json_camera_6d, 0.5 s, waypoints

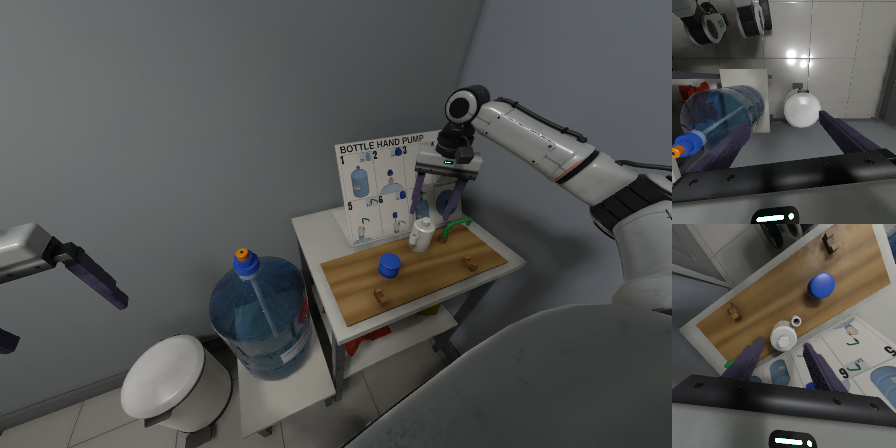R 249 -33 599, 0 75 66, -94 -22 25, 73. L -432 154 360, 0 75 66, -87 33 -38, 128. Base. Head -30 41. Camera 508, 0 -75 -66
{"right": {"position": [0.249, -0.033, 0.599], "rotation": [-0.330, 0.622, -0.710, -0.944, -0.221, 0.246], "gripper": 0.073}, "left": {"position": [-0.432, 0.154, 0.360], "rotation": [0.499, 0.571, -0.651, -0.866, 0.330, -0.375], "gripper": 0.128}, "base": [0.000, 0.000, 0.000], "head": [-0.521, 0.720]}

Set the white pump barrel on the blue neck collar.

{"right": {"position": [0.249, 0.017, 0.642], "rotation": [-0.330, 0.622, -0.710, -0.944, -0.220, 0.246], "gripper": 0.073}, "left": {"position": [-0.431, 0.154, 0.360], "rotation": [0.499, 0.571, -0.651, -0.866, 0.330, -0.375], "gripper": 0.128}, "base": [0.000, 0.000, 0.000], "head": [-0.520, 0.721]}
